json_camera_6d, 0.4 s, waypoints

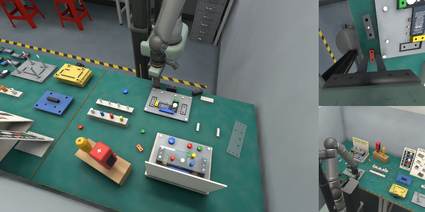R -13 -125 793, -4 56 83, -35 77 -54, 24. Base. Camera 1440, 4 -56 -83
{"arm": {"position": [-0.013, -0.125, 0.793], "rotation": [0.936, 0.311, -0.163, -0.349, 0.767, -0.539], "gripper": 0.024}, "base": [0.000, 0.000, 0.000]}

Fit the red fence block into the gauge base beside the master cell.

{"arm": {"position": [-0.013, -0.116, 0.804], "rotation": [0.928, 0.330, -0.175, -0.371, 0.759, -0.535], "gripper": 0.024}, "base": [0.000, 0.000, 0.000]}
